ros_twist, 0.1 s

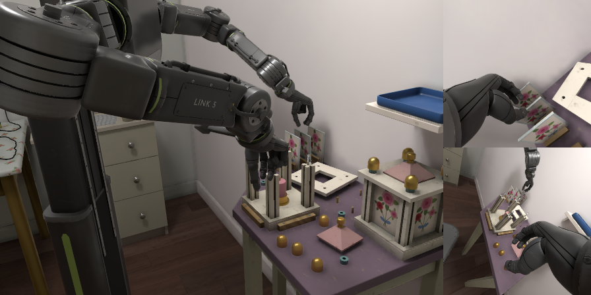R 367 -218 220, 0 0 -100, 43 90 0, 33, tips 13 16 105, 20 62 105, 5 62 105, -8 34 56, -17 33 50. L 513 313 149, 3 1 -100, -91 -42 -3, 16, tips 13 -25 104, 20 -54 105, 5 -54 105, -8 -34 55, -18 -33 50. Base. Camera 352 -877 555, -8 92 -37, 100 6 -6

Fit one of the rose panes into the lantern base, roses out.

right_twist: {linear: {x: 0.000, y: 0.000, z: 0.000}, angular: {x: 0.00, y: 0.00, z: 0.00}}
right_gripper: {position: 0.033}
right_thumb: {thumb_x: 0.000, thumb_y: 0.000, thumb_z: 0.000}
right_index: {index_x: 0.000, index_y: 0.000, index_z: 0.000}
right_middle: {middle_x: 0.000, middle_y: 0.000, middle_z: 0.000}
right_ring: {ring_x: 0.000, ring_y: 0.000, ring_z: 0.000}
right_little: {little_x: 0.000, little_y: 0.000, little_z: 0.000}
left_twist: {linear: {x: 0.001, y: 0.001, z: -0.016}, angular: {x: 0.01, y: -0.04, z: 0.01}}
left_gripper: {position: 0.016}
left_thumb: {thumb_x: 0.000, thumb_y: 0.000, thumb_z: 0.000}
left_index: {index_x: 0.000, index_y: 0.000, index_z: 0.000}
left_middle: {middle_x: 0.000, middle_y: 0.000, middle_z: 0.000}
left_ring: {ring_x: 0.000, ring_y: 0.000, ring_z: 0.000}
left_little: {little_x: 0.000, little_y: 0.000, little_z: 0.000}
cmd_vel: {linear: {x: 0.000, y: 0.000}, angular: {z: 0.00}}
